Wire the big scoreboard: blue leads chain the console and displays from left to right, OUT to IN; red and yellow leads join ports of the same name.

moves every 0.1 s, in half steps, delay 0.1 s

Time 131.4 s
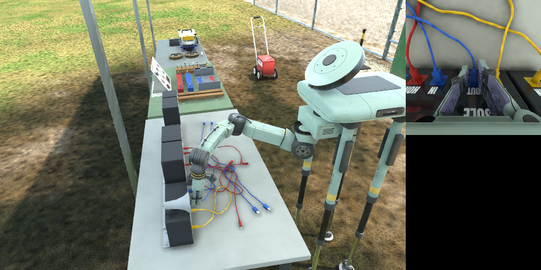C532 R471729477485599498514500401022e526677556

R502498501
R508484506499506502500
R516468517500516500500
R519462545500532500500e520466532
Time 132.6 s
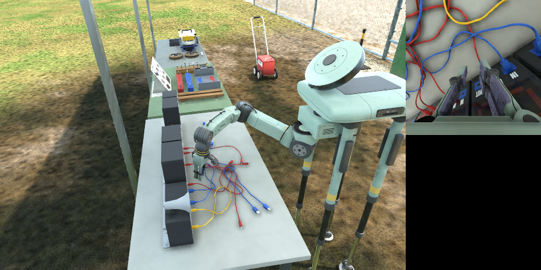C532 R477721514487599508441499419026e538672582

R507500614500562500500e545486551
R508500611500560498500e545492549
R508500609500560498500e543494543
R508500609502560500500e542494539
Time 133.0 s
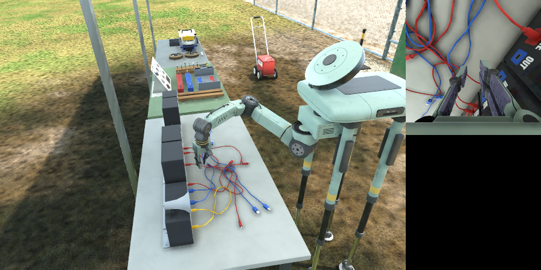C532 R479721538493599512412499453026e548669593

R508500609502560500500e541496535
R506500612500560500500e539496532
R506502612500562500500e538498530
R507508605500558500500e533500525
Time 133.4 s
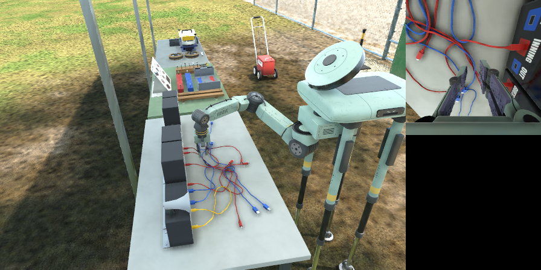C532 R481721562499599514400500497026e557669601

R508516603500554500500e528506524
R506530591502546500500e524514523
R505542579502536500500e517520520
R505546554500524500500
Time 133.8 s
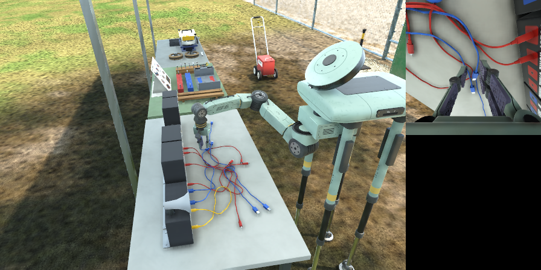C532 R482724584505599513407500536026e564670607

R504540534500514500500
R501522514
hold
hold
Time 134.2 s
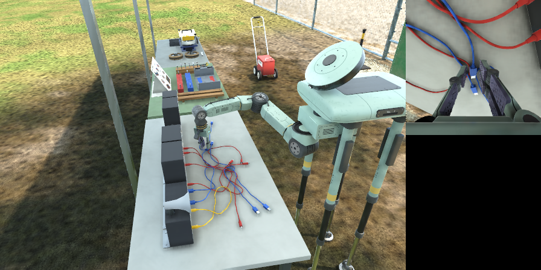C532 R483732592507599512412500547026e565674610

hold
R500514500
R502530501
R502534501500498500500
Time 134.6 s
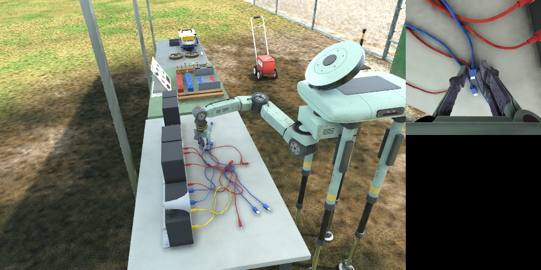C532 R483734592507599513412500547026e565675610

R500526500
R500512500
hold
R500500500
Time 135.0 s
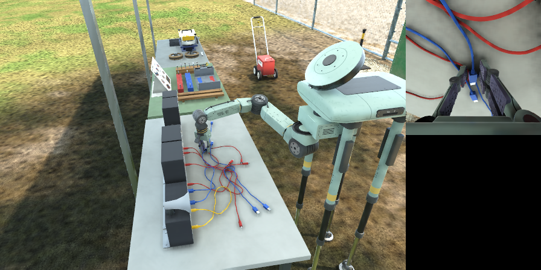C532 R483739592507599513411500546026e565678611

R500500500500500500474
hold
hold
hold
hold
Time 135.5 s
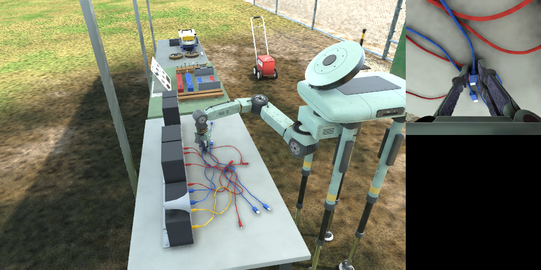C532 R483739592507599513411500546016e565678611

hold
hold
hold
hold
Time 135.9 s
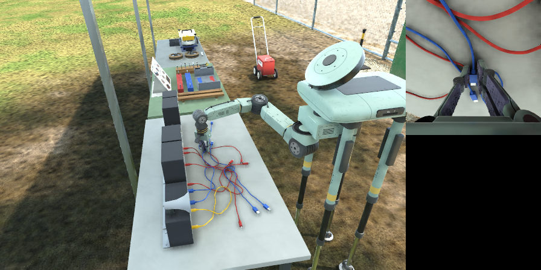C532 R483739593507599513411500546015e565678611

hold
R493478489e494484491
R489456478e488474482
R487444472e485472479
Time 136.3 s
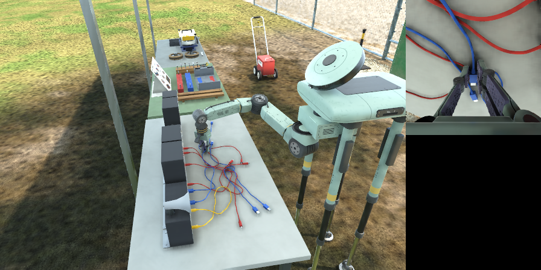C532 R483739592507599513411500546015e565676610

R488452474e485478481
R490468486
hold
hold
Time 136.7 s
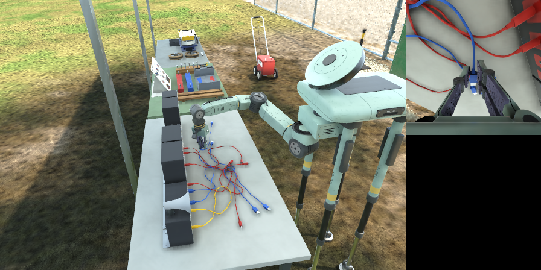C532 R480728587507599513411500546015e562672606

hold
R497488488500492500500
R492476477500482500500
R491472471500468500500
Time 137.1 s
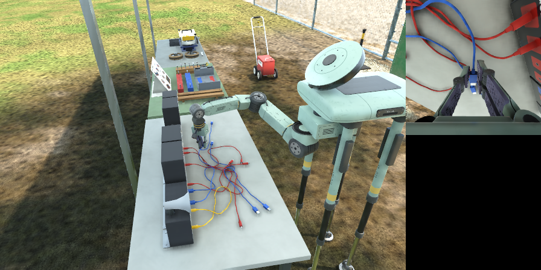C532 R480727586506599513410500544015e562671606

R493476473500456500500
R495484472500446500500
R496492474500442500500e502498500
R496498476500440500500e504496501
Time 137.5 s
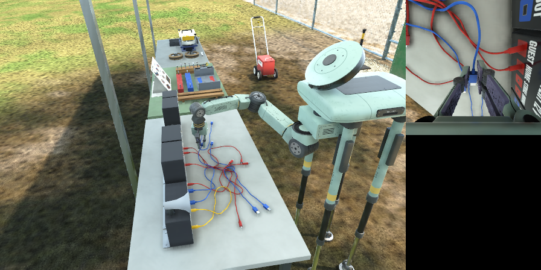C532 R478722580502599514401500516015e561671605

R497500480500440500500
R497500480500440500500
R499500480500440500500
R499500480500440502500
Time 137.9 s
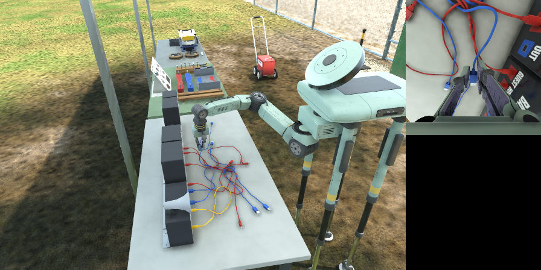C532 R478721575495599514406500466015e561671606

R500502482500440500500e508508508
R500502482500440500500e506506507
R499500480500442500500e504512507
R499500478500440500500e502516508
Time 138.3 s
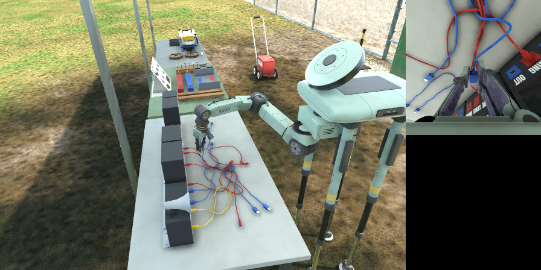C532 R478721571489599510430500429015e563673607

R499502480500440500500e502516508
R497502480500440502500e502518508
R495504481500444502500e497520505
R493508481500446500500e494518501
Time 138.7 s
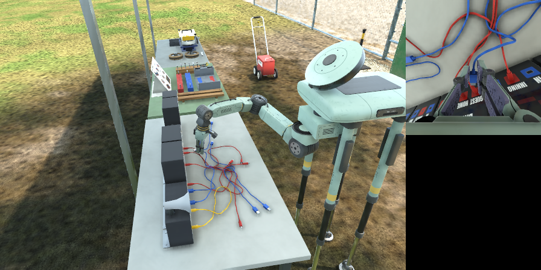C532 R477722566485599505466499406015e563677609

R489510482500448500500e489516498
R482516484500454500500e485520496
R473524484500458500500e480524493
R470530487500470500500
